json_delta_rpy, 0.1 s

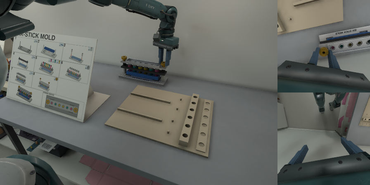R 317 -153 492, 0 0 -100, 0 100 0, 110. L 303 718 113, 1 0 -100, -73 68 0, 29. Base. Camera 246 -42 425, -7 84 -54, 100 8 0

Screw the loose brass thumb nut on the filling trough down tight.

{"left": {"position": {"x": -1.4, "y": -0.5, "z": 0.0}, "rotation": {"roll": 0.0, "pitch": 0.0, "yaw": 1.5}, "grip": 0.40}}
